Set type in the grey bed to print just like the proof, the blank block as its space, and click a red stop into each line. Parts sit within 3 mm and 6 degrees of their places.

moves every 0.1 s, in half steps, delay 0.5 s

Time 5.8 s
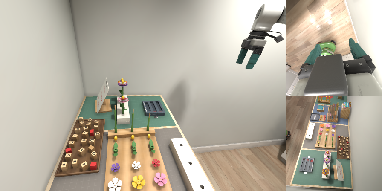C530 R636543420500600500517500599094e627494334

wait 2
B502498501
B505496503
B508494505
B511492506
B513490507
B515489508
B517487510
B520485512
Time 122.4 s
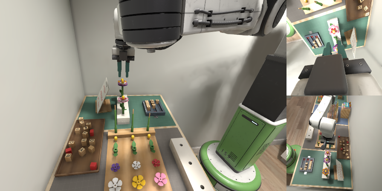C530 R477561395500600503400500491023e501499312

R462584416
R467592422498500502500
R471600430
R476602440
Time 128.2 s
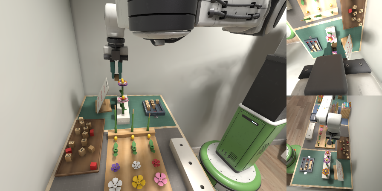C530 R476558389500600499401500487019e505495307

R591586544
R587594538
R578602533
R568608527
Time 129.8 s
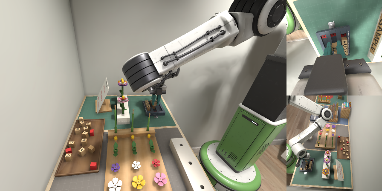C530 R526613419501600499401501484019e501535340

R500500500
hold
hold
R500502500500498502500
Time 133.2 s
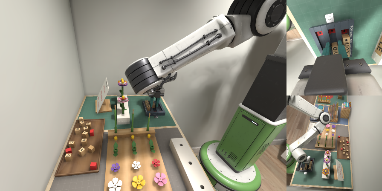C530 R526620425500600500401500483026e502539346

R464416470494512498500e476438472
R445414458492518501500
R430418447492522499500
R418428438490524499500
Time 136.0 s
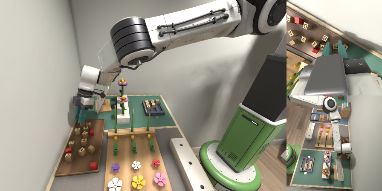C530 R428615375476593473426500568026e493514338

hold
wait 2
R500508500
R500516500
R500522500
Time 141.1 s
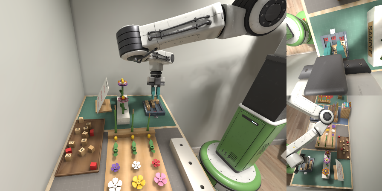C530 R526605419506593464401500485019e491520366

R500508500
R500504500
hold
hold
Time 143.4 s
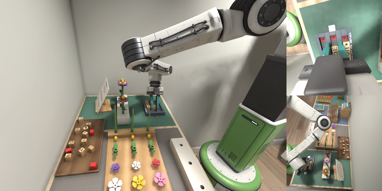C530 R526620421506593464401500484029e495528369

R500482500
R500472500
R500466500500500500497
R496452496500498500500
R492436495502498500500
R481418487502498500500
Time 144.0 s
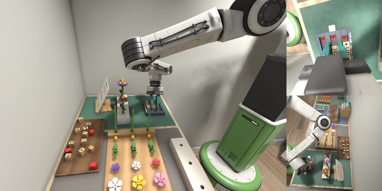C530 R526619421506593464401500484026e495528369

R471406480502496502500e481444453
R452400469506492502500e483436431
R435400460508490501500e488428415
R420406451508490501500e497430404
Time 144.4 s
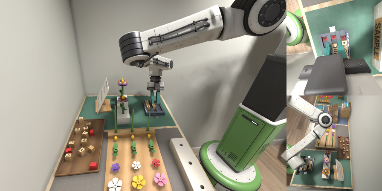C530 R526612421506593465401500483023e493524368

R414416446508488501500
R406430440510488501500
R400444439510486503500
R395462435512486503500
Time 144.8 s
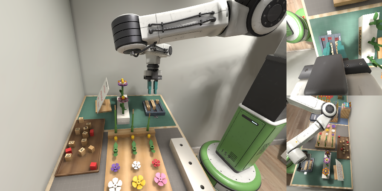C530 R517590415506595469402500479023e489512357

R391480433512486503500
R389500431512486505500
R389518433513484507500
R393540435511486507500
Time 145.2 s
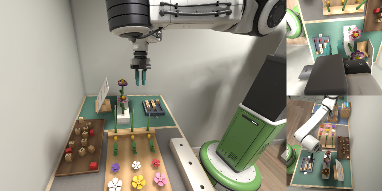C530 R498573404507597477404500471023e490498336

R397556437510486505500
R406572442510488505500
R412582446509488507500
R421596453509490507500
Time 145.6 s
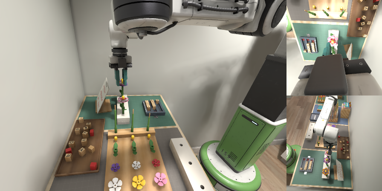C530 R475571389506599487408501461023e497493319

R431604461506490506500
R450604471504494504500
R469598482502496504500
R483582491
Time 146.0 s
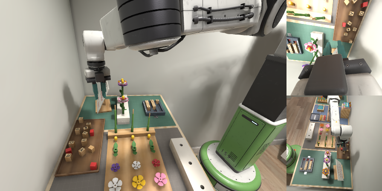C530 R454583376504600495412501452023e501500313

R492562499
R496538502500500502500
R500520502
R500508500
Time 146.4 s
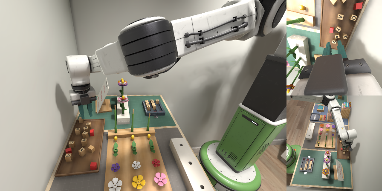C530 R441604368501600499416501446023e502513316

hold
hold
hold
hold
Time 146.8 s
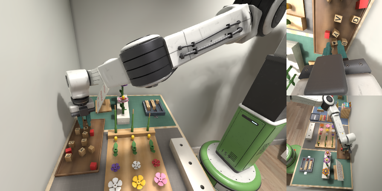C530 R439616367500600500416500446023e502521320

R502502500
R502506500
R500510500
R500512500
R500512502
R500512502
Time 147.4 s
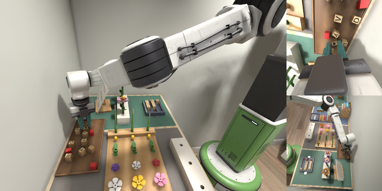C530 R439616367500600500416500446023e502521321

R500510500
R502510500
R502510500
R500508500
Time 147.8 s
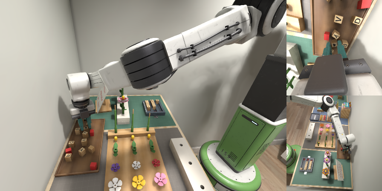C530 R439619367500600500416500446023e502522321

R500504500500500500491
R500502500
hold
hold
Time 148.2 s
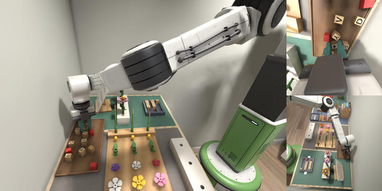C530 R439621367500600500416500446023e502524322

hold
hold
R500498500500500500494
hold
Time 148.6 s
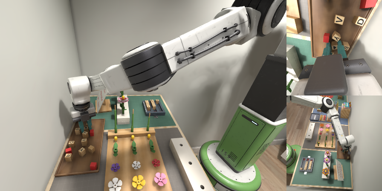C530 R439622367500600500416500446023e502525323

hold
R500500500
hold
R500494500
R502482500
R500466500
R500454500
R502442502500502498500e501472480
R506430504502506498500
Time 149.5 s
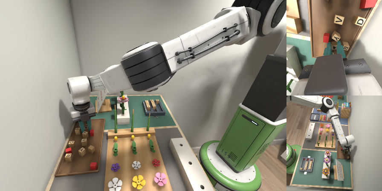C530 R439622367500600500416500446019e502525323

R515418509502516500500
R523404514500528500500
R540398523500546500500
R558396532500566498500
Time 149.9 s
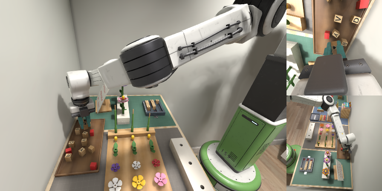C530 R439614367500600500416500446019e502521321

R571404539500580498500
R575416543500586498500
R577430545500588498500
R577442545500590498500
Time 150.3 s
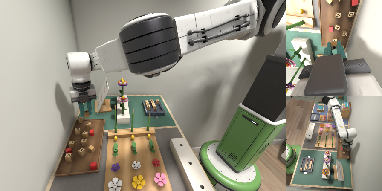C530 R443596369500600500408500460019e502511314

R577454545500590498500
R575464545500588500500
R577474545500588500500e493484513
R577484543500588498500
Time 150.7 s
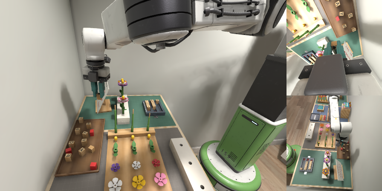C530 R457577378500600500401500517019e503497308

R575494545500588498500
R575504545500588500500
R577514545500588500500
R577522543500588498500
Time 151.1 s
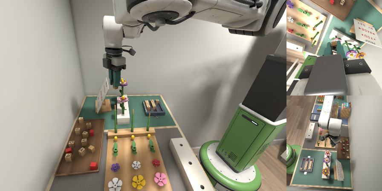C530 R473567387500600500432500573019e503488309

R575534543500588498500
R575544543500588500500
R577554545502588500500
R577564545502588500500
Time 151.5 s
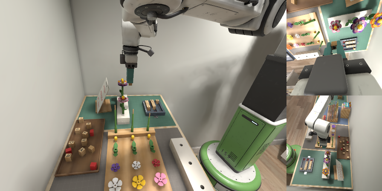C530 R490567396500600500491500600019e500486313

R575578543500586500500
R571592541500584500500
R560596534500570500500
R544590523500550500500
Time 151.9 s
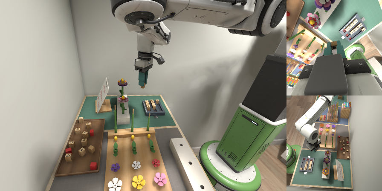C530 R506575405500600499553501585019e495489323

R527576514500530500500
R515562509500516500500e507548518
R508548505502508500500
R502538502502504500500
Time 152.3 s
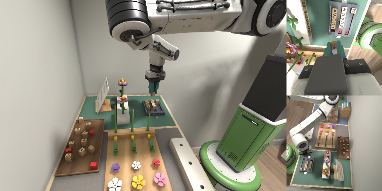C530 R521593414500600500593500537019e490500340

R500532500500502500500
R500528500
R500520500
R502512500
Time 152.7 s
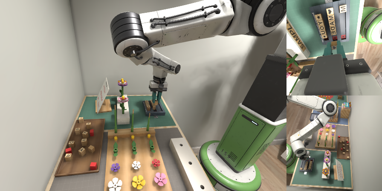C530 R527608417500600499598500518019e490512349

hold
R500502500
hold
hold
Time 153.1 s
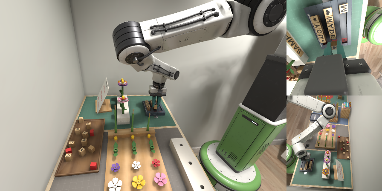C530 R527615418500600500599500516019e491517350

hold
hold
R500500500
R498502500
R500506500
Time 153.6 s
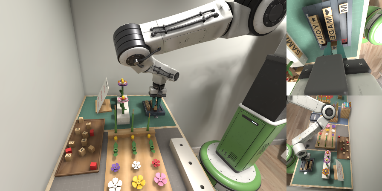C530 R527616418500600500599500516019e492518350

R500510500
R500512500
R500512500
R500512500
R500510500
R500506500500500500510
R500502500500500500506
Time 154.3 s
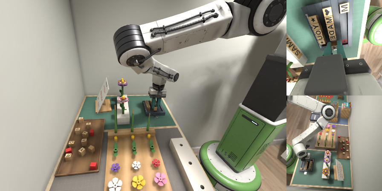C530 R527618418500600500599500516019e492519350

hold
hold
hold
hold
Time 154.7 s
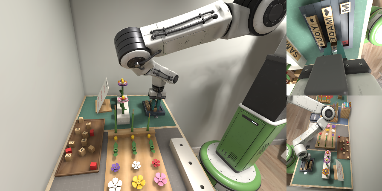C530 R527620418500600500599500516019e492520351

hold
hold
R502500498
R502500494
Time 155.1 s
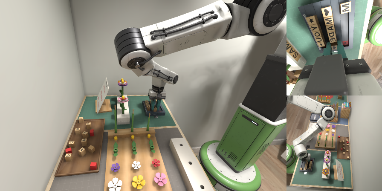C530 R527620418500600500599500516025e492521351

R503500490
R503498488
R501498488500500500489
R499500492
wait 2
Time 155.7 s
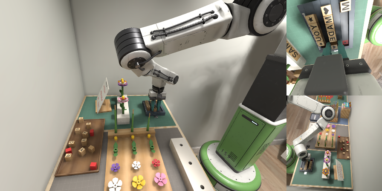C530 R527621417500600500599500516025e492521350

hold
hold
hold
R500500502500500500494
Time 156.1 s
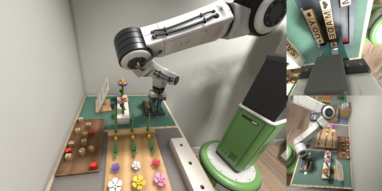C530 R527620415500600500599500516025e493520348

R501500508
R499500512
R499500512
R499500510500500500510
R499500508500500500506
hold
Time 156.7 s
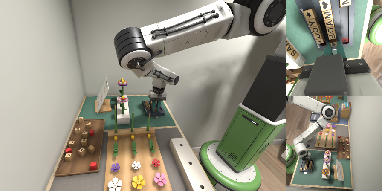C530 R527620415500600500599500516019e493520348

hold
hold
hold
hold
